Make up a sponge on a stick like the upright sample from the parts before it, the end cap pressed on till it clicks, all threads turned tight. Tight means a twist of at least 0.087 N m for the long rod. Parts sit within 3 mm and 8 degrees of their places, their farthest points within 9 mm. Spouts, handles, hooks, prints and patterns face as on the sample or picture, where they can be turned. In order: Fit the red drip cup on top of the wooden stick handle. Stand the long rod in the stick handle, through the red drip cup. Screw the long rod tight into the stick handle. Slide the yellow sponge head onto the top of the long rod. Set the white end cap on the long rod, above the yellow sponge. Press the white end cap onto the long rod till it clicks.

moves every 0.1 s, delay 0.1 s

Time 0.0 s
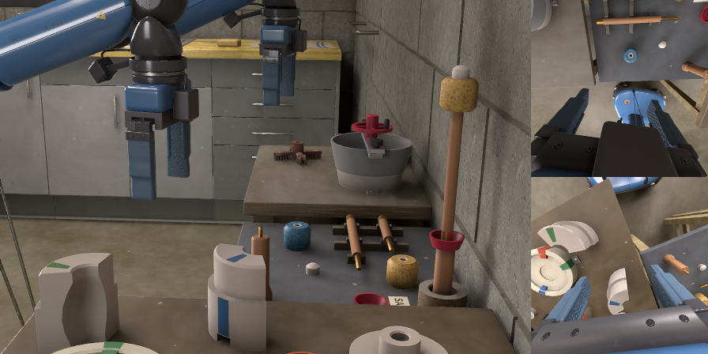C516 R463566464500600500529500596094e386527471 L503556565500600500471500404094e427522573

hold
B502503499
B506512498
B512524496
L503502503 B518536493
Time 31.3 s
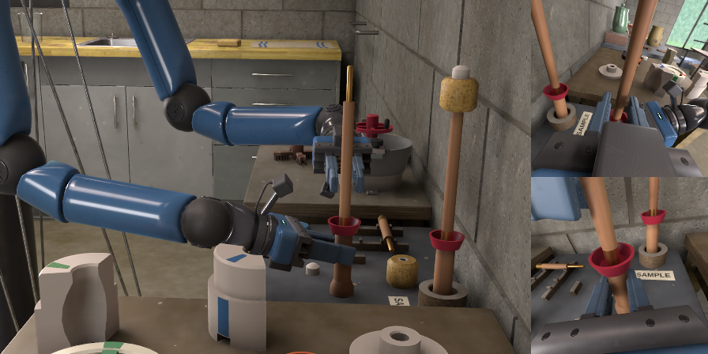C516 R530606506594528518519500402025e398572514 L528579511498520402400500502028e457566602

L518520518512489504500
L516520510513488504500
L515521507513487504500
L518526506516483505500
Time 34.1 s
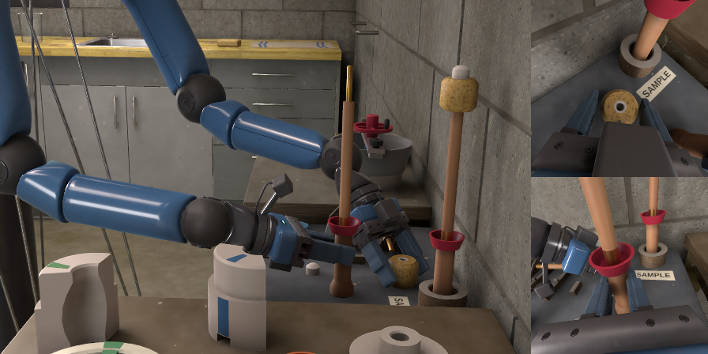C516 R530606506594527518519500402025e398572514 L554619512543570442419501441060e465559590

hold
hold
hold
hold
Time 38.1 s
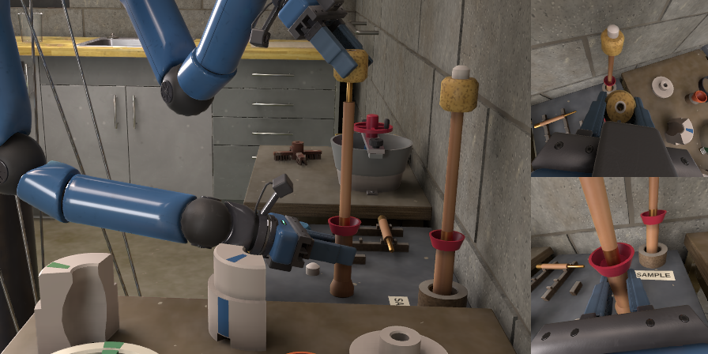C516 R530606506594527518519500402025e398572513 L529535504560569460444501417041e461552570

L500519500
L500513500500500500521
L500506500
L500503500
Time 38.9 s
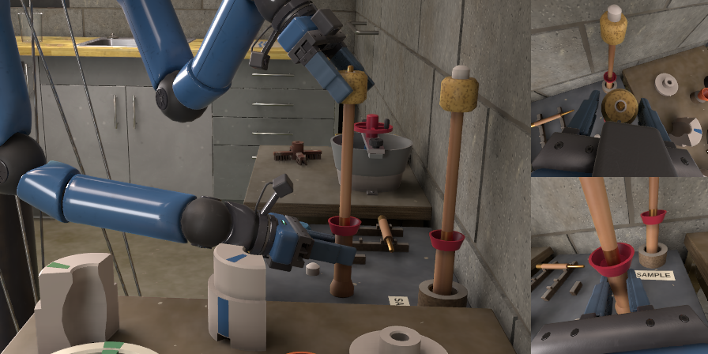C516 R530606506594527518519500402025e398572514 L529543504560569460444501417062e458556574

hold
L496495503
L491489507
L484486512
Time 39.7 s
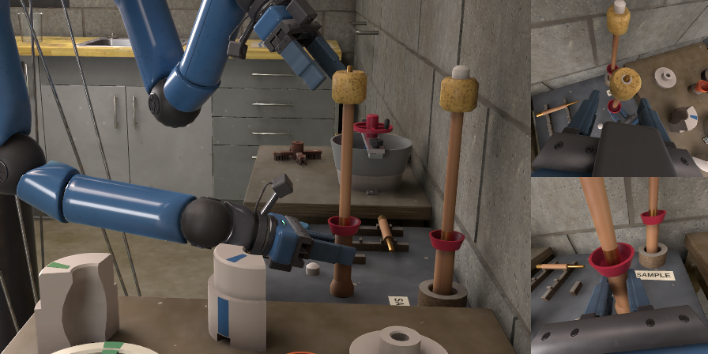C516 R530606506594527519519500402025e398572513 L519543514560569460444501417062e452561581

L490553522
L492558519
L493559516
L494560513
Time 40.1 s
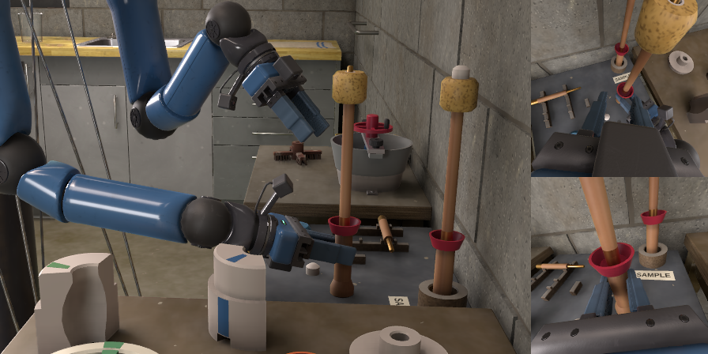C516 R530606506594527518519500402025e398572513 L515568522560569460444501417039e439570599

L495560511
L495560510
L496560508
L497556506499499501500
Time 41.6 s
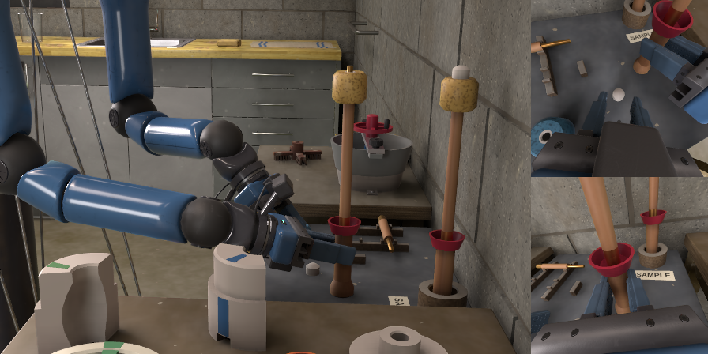C516 R530606506594527518519500402025e398572514 L512612528560569460445500417039e428573615

hold
hold
hold
L504505498
L508510495
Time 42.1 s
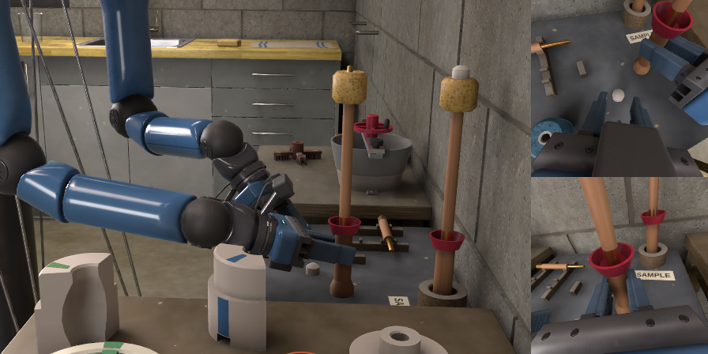C516 R530606506594527518519500402025e398572514 L513612528560569460445500417039e428573614

L510513493
L511513492
L509511494501500500500
L507508496
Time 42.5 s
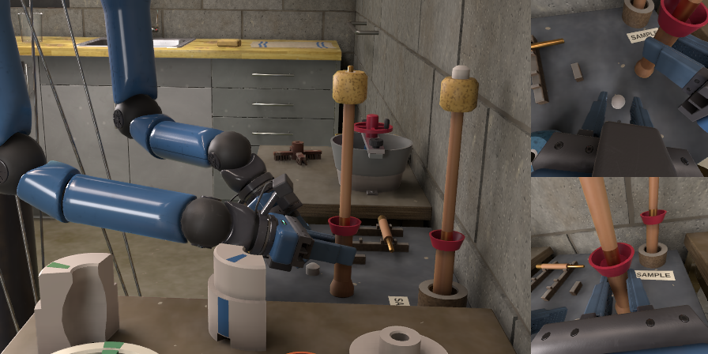C516 R530606506594528518519500402025e398572514 L517618525560569460445500417039e431573611

hold
hold
L500500500500500500461
hold
hold
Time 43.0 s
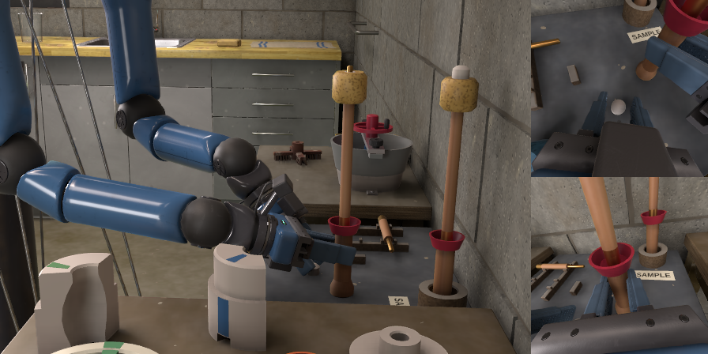C516 R530606506594527518519500402025e398572514 L518620524560570461445501417039e432572609

hold
hold
hold
hold
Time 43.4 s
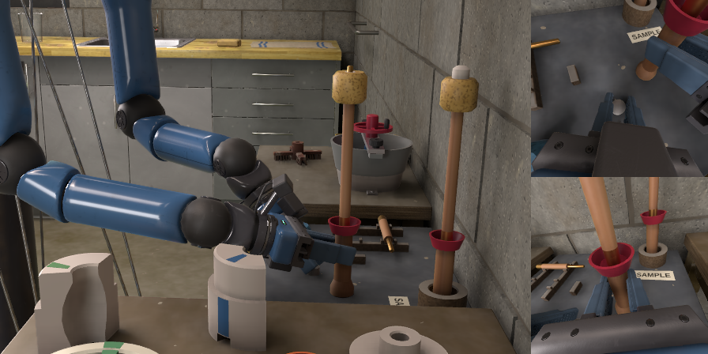C516 R530606506594527518519500402025e398572513 L518620524560570461445501417021e432572609

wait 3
L500493500
L502483500
L507468499500501500500
L513455499
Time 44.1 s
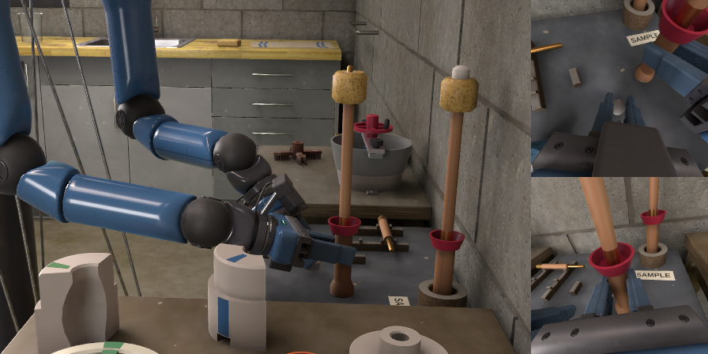C516 R530606506594527518519500402025e398572514 L519616524560570461445501417021e432572609

L517446500500502500500
L518443499500502500500
L519441499500502500500
L520441499500503500500
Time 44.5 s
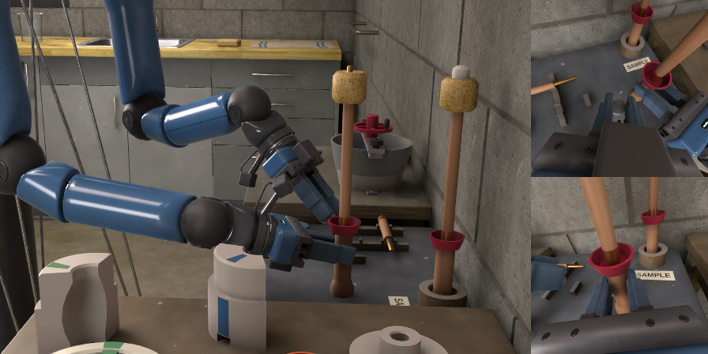C516 R530606506594527518519500402025e398572513 L525593524559569459442500418021e437571605

L520441499500503500500
L519441499500503500500
L518441499501503500500
L518441498501503500500
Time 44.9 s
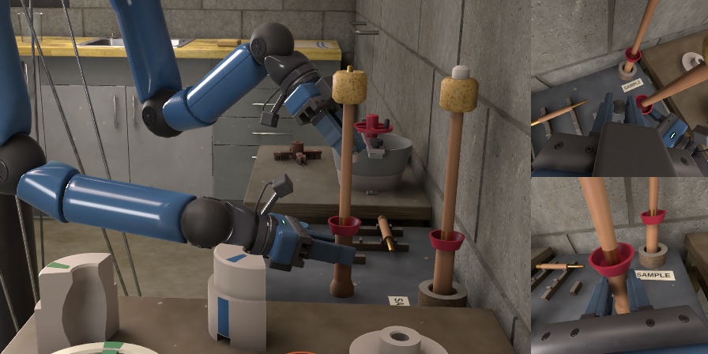C516 R530606506594527518519500402025e398572513 L534567524557569456439500421021e449567596

L517440497500503500500
L516440497500503501500
L512440495500502501500
L508443492500502500500
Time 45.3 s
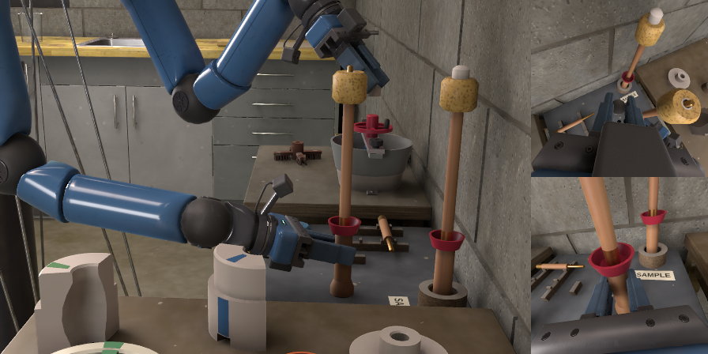C516 R530606506594527518519500402025e398572514 L541540523554570453435500424021e466557584

L498454488500502499500
L487468485500502500500
L474490481500502500500
L465508477500502500500
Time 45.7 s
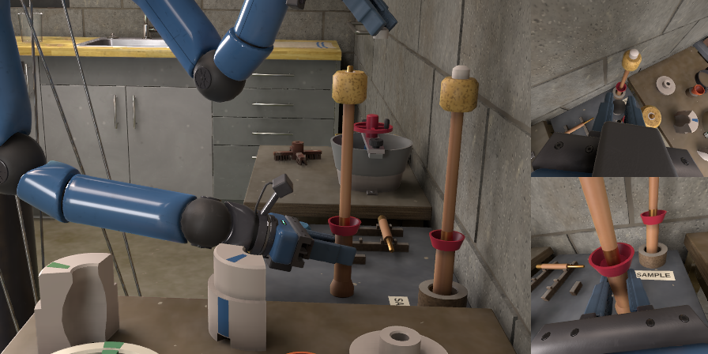C516 R530606506594527518519500402025e398572514 L540519518553570452433500426021e476545574

L468517476
L478517477499501500500
L493515481
L505511487
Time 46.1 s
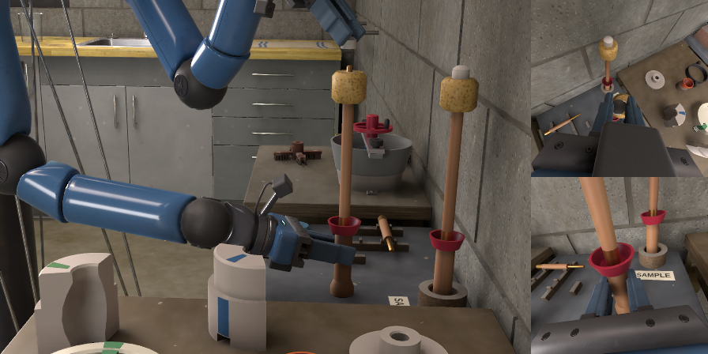C516 R530606506594527518519500402025e398572513 L527524508552570451431500428021e466549571

L506506493
hold
hold
L501503500
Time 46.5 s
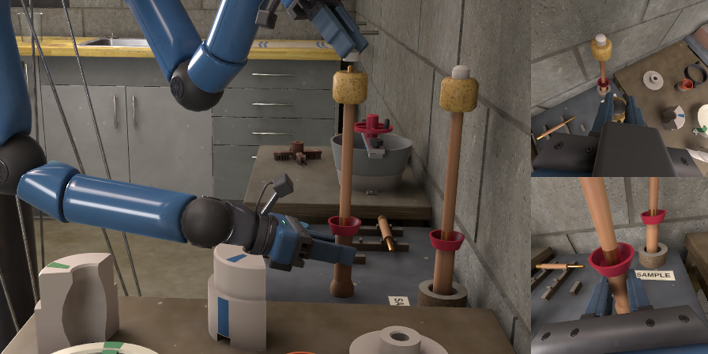C516 R530606506594528518519500402025e398572514 L528527504552569450431500428021e466550571

L502506500
L501507500
L500507500
hold
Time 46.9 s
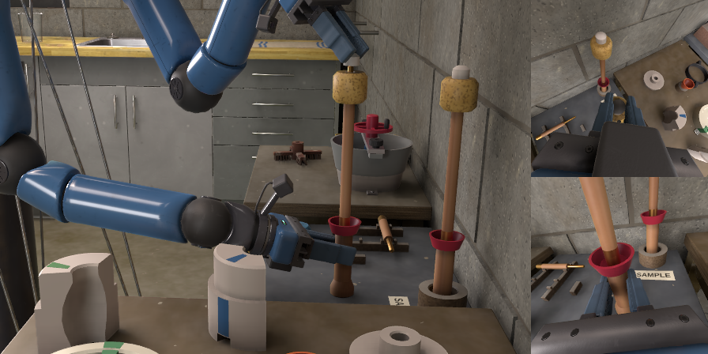C516 R530606506594528518519500402025e398572513 L528530504552569450431500428021e465551572

hold
hold
L501501500
L501502500500500500510
L501501500500500500508
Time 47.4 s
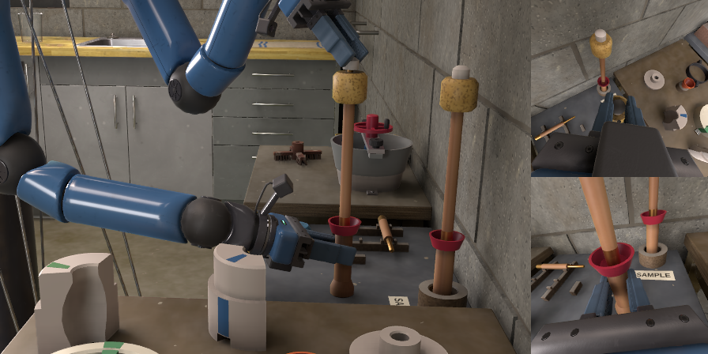C516 R530606506594528518519500402025e398572513 L528531504552569450431500428021e464551572

hold
hold
hold
hold
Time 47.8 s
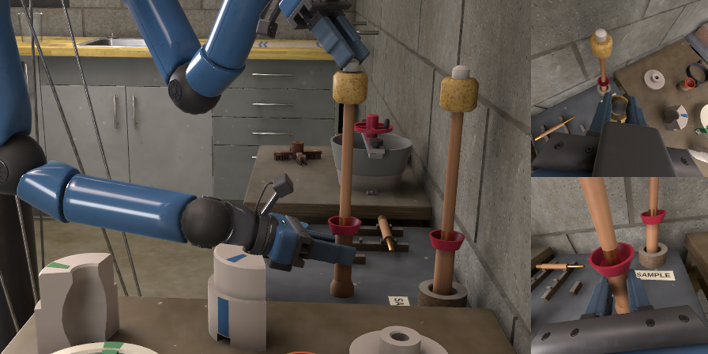C516 R530606506594527518519500402025e398572513 L528531504552569450431500428029e464551572

hold
L500496499
L500492499
L501490499
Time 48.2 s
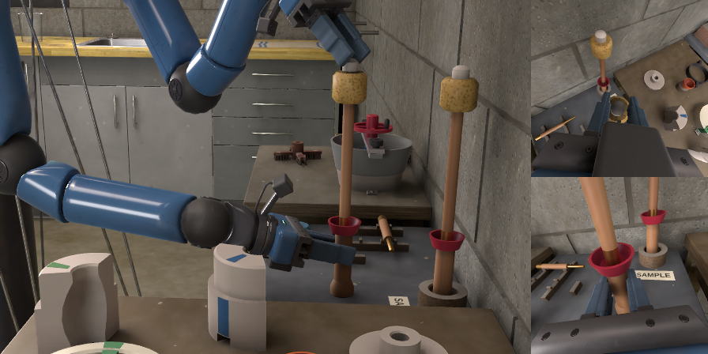C516 R530606506594527518519500402025e398572513 L528530504552569450431500428029e465551572

L501490499
L501494500
hold
hold
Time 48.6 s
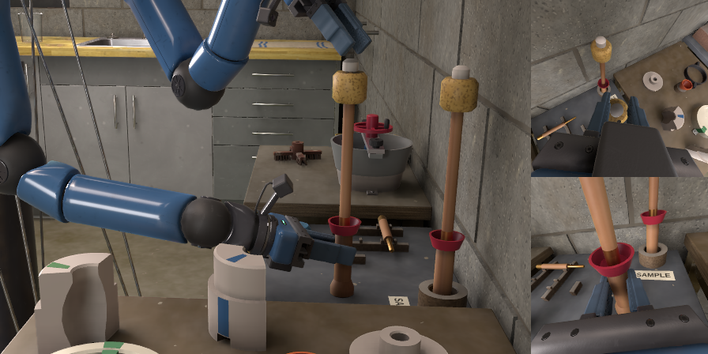C516 R530606506594527518519500402025e398572513 L528526504552569450431500428029e466549570

L500500500500500500471
hold
hold
hold
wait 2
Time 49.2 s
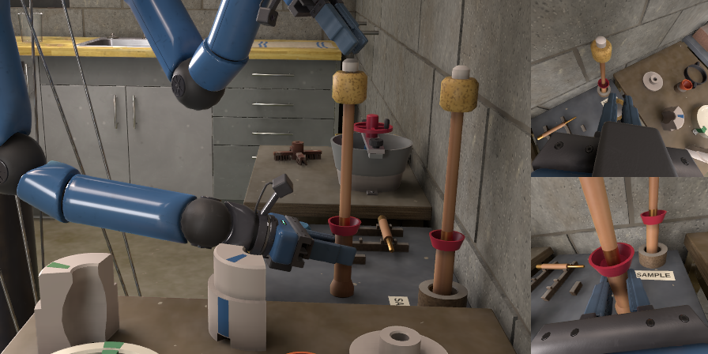C516 R530606506594527518519500402025e398572513 L528526504552569450431500428005e466549570

hold
L501503499
L501506499
L501509500
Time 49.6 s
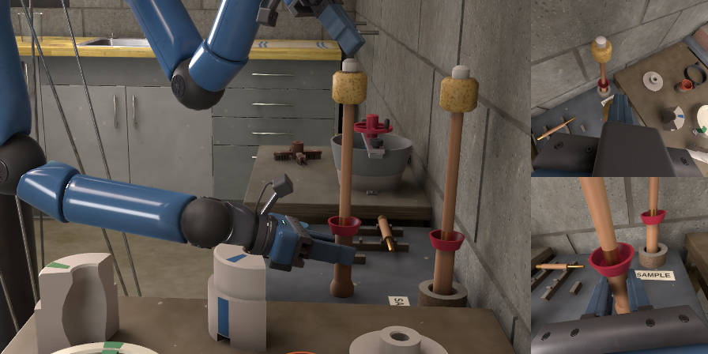C516 R530606506594527518519500402025e398572513 L528527504552569450431500428000e466549570

L501510500
L501514500
L501518499
L502518499
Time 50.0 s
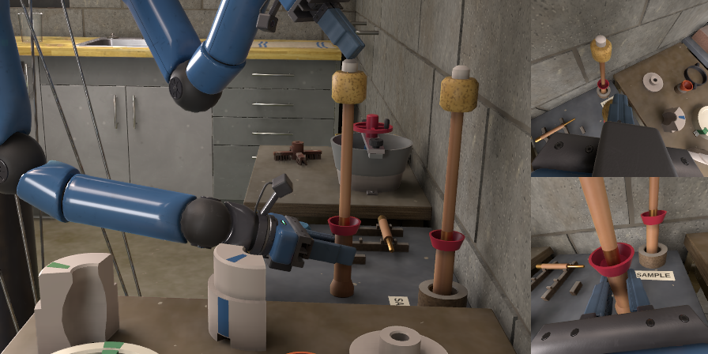C516 R530606506594527518519499402025e399572513 L528528504553568449431500428000e465551572

hold
hold
L502511500
L501505500504500503514
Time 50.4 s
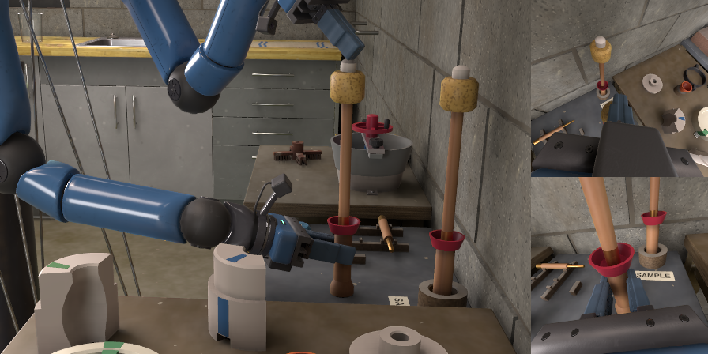C516 R529606507595527518519499402025e399572513 L528528504554566448431500428000e464551572

L501499500
L501495500502500502535
L501494500
L500497500500500500500
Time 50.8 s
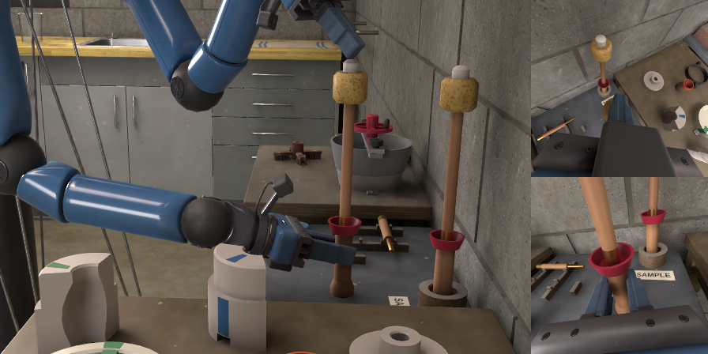C516 R530606506594528519519500402025e398572514 L529527504552570451431500428000e466549570

hold
hold
hold
hold
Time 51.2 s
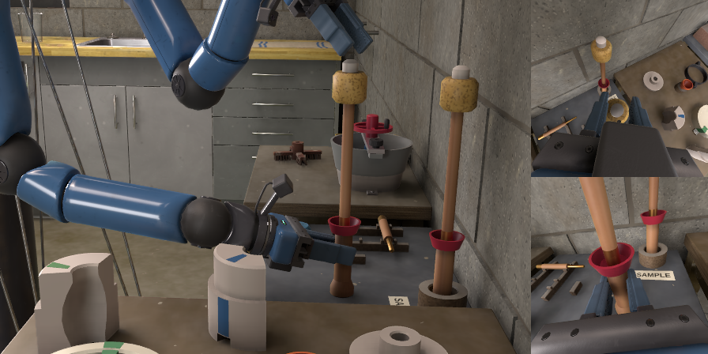C516 R530606506594527518519500402025e398572514 L528526504552570450431500428035e466549570

L500505500
L500510500
L500511500
L500510500
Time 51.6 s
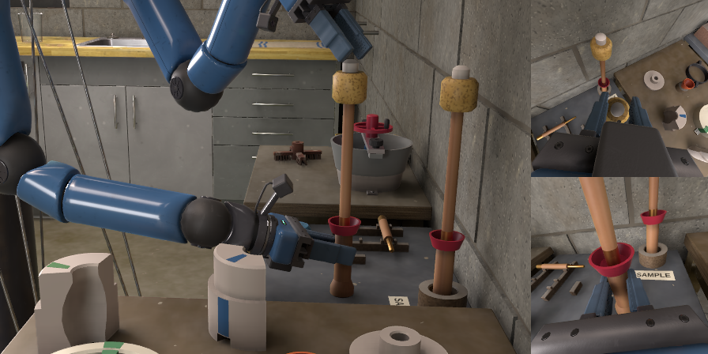C516 R530606506594527518519500402025e398572514 L528530504552570451431501428035e465551572

L500507500
hold
hold
L500500500500500500465
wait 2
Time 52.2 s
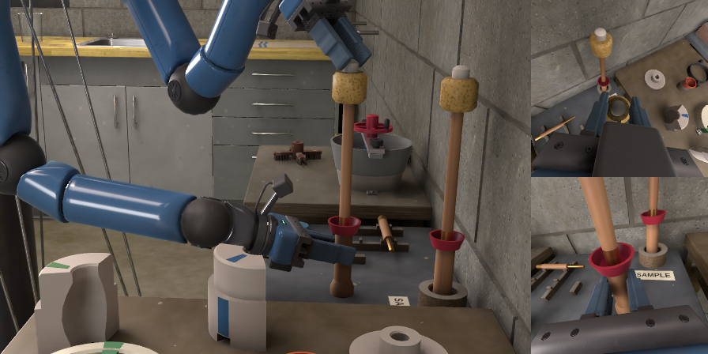C516 R530606506594527518519500402025e398572514 L528531504552569450431501428035e464552572

hold
L501500500
hold
hold
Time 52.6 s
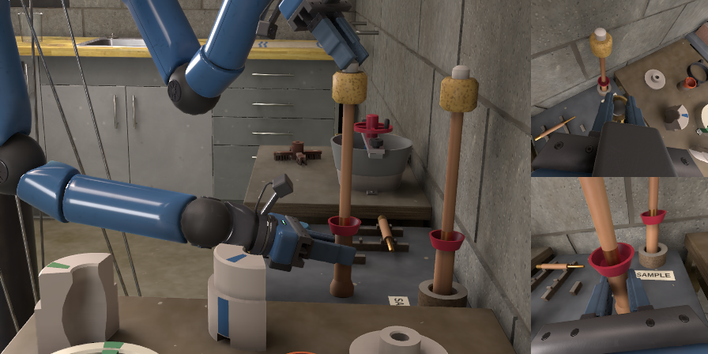C516 R530606506594527518519500402025e398572513 L528531504552570450431501428021e464552572

L500498500
L500497500
L500496500
hold
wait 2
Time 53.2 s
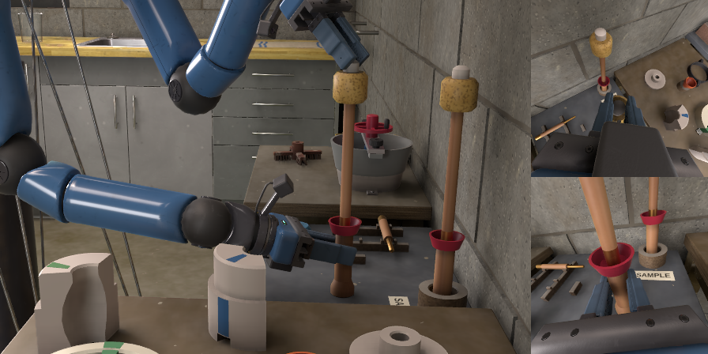C516 R530606506594527518519500402025e398572514 L528531504552570451431500428021e464551572

R499502501 L500498501
R499502501500500501528 L500500501499500500526
L500500501
hold
hold
